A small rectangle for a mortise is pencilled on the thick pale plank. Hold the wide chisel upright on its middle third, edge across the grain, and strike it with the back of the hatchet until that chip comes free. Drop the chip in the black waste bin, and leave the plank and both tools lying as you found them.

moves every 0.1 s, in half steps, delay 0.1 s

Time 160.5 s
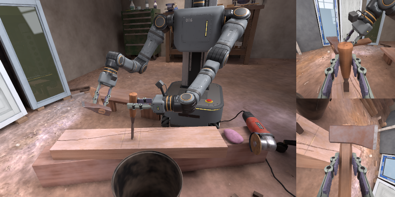C525 R437580418465577446425443468032e479565523 L478579406403509525525499597030e580543452

R521408500479482542500
R521408500479484542500
R523408499477484541500
R524410500477484541500
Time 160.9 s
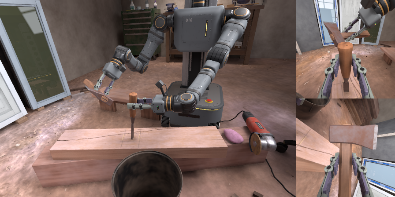C525 R440566418454560434444423469032e480567528 L478579406403509525525499597030e580543452

R528416499477484541500
R535422501479484542500
R547432499479484542500
R555442500477484544500
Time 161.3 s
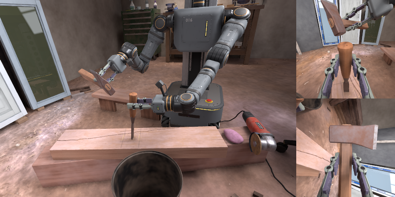C525 R445553418449540424466409475032e482569533 L478579406403509525525499597030e580543452

R567454500477486541500
R578466501477486541500
R591478501476486539500
R599490501476486539500
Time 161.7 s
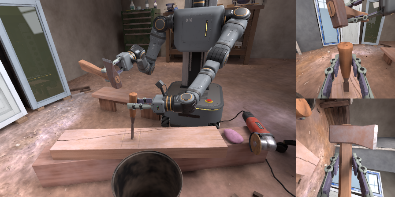C525 R456547418449519416490402484032e500576536 L478579406403509525525499597030e580543452

R592494502479488534500
R575496504484492527500
R547494502489494518500
R524494500
